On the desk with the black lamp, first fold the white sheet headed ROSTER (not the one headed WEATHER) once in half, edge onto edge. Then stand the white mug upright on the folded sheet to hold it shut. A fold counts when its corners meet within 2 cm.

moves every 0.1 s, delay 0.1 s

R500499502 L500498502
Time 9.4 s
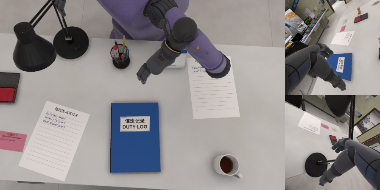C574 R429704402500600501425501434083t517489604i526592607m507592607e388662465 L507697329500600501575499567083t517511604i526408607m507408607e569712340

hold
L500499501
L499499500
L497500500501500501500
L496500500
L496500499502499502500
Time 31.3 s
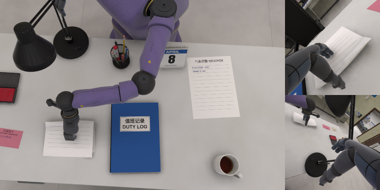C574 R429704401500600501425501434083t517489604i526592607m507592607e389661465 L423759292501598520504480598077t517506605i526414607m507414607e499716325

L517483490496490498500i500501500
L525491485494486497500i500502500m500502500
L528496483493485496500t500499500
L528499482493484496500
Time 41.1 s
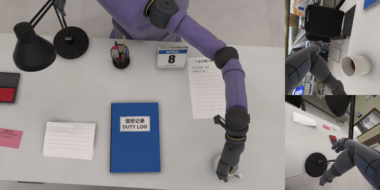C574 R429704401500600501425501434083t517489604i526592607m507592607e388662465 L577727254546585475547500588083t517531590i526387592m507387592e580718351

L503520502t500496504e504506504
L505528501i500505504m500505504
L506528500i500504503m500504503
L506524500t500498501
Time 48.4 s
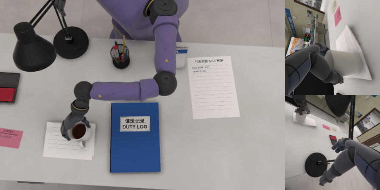C574 R429704401500600501425501434083t517489604i526592607m507592607e389661465 L434744284526585454587500549072t517499606i526412606m507412606e518710323

L500497502
L501499504
L501501506
L501501506
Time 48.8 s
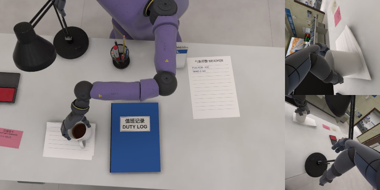C574 R429704401500600501425501434083t517489604i526592607m507592607e389661465 L434745285526585454587500549072t517499606i526412606m507412606e518711323

L501501505
L501501506
L502501506
L502500506
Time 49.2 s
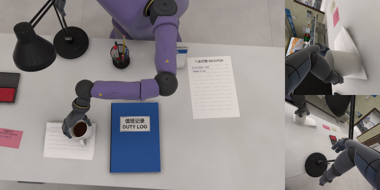C574 R429704401500600501425501434083t517489604i526592607m507592607e389661465 L434746286526585454587500549072t517499606i526412606m507412606e519711323

L501500505
L501499505
hold
hold
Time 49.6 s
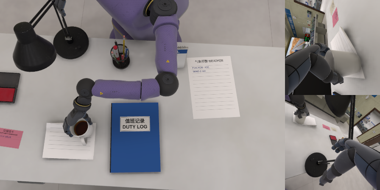C574 R429704402500600501425501434083t517489604i526592607m507592607e389661465 L435747288526585454587500549072t517499606i526412606m507412606e520712323

hold
hold
hold
hold
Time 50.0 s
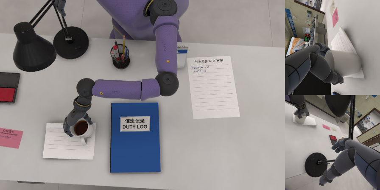C574 R429704401500600501425501434083t517489604i526592607m507592607e389661465 L435747288526585454587500549072t517499606i526412606m507412606e520712323

hold
hold
L499489500500501500500
L496481497
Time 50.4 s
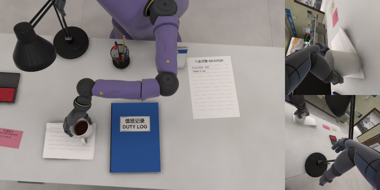C574 R429704401500600501425501434083t517489604i526592607m507592607e389661465 L435747288526585454587500549072t517499606i526412606m507412606e520712323

L490480491500500500500e485491501
L484487485e477494501
L480493480e473497502
L480497480e473499503
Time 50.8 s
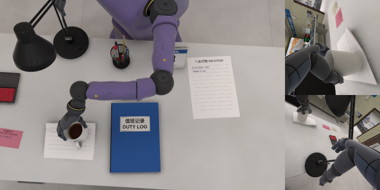C574 R429704402500600501425501434083t517489604i526592607m507592607e389661465 L431742284526585455588500548072t517499606i526412606m507412606e515709323

L483496483
L486497487
L491497493
hold
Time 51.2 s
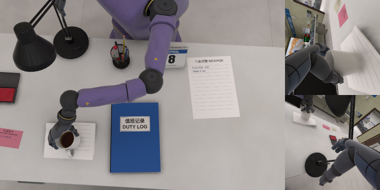C574 R429704401500600501425501434083t517489604i526592607m507592607e389661465 L422742275526585455588499548072t517499606i526412606m507412606e505709324

hold
hold
L502501500
L502505500t500471499i500522500m500511501
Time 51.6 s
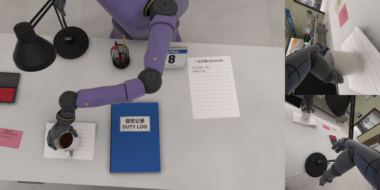C574 R429704401500600501425501434083t517489604i526592607m507592607e389661465 L422741275525585455588500548072t517499606i526412606m507412606e504709324

L502507501
L501507503
L501506504
L501504506
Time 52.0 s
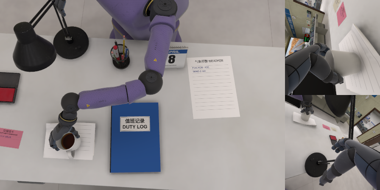C574 R429704401500600501425501434083t517489604i526592607m507592607e389661465 L423746275525585455588500548072t517499606i526412606m507412606e505711324

L501501507
L502500508
L502500508
L502500507
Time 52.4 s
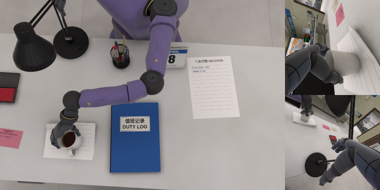C574 R429704402500600501425501434083t517489604i526592607m507592607e389661465 L423747277525585454588500548072t517499606i526411606m507411606e507712324

L501500507
L501500506
L501500504
hold
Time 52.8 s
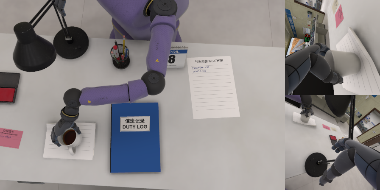C574 R429704402500600501425501434083t517489604i526592607m507592607e389661465 L424747279525585454587501548072t516499606i526411606m507411606e508712324

L501500502
hold
L501499502t502471498i500522500m500512501
L502496503
